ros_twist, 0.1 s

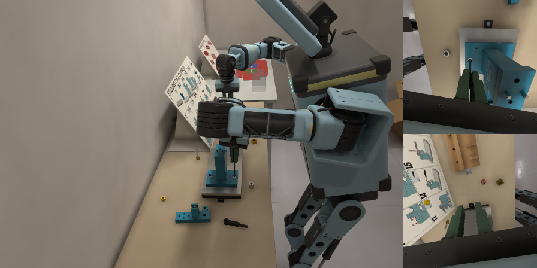R 368 -338 221, 0 -1 -100, -100 0 0, 21. L 327 10 141, 4 0 -100, 98 -21 4, 5. Base. Camera 244 966 851, 18 -84 -52, -98 -14 -11

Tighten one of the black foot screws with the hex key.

right_twist: {linear: {x: 0.000, y: 0.000, z: 0.000}, angular: {x: 0.00, y: 0.00, z: 0.00}}
right_gripper: {position: 0.021}
left_twist: {linear: {x: 0.000, y: 0.000, z: 0.000}, angular: {x: -0.08, y: 0.03, z: 1.98}}
left_gripper: {position: 0.000}
cmd_vel: {linear: {x: 0.000, y: 0.000}, angular: {z: 0.00}}
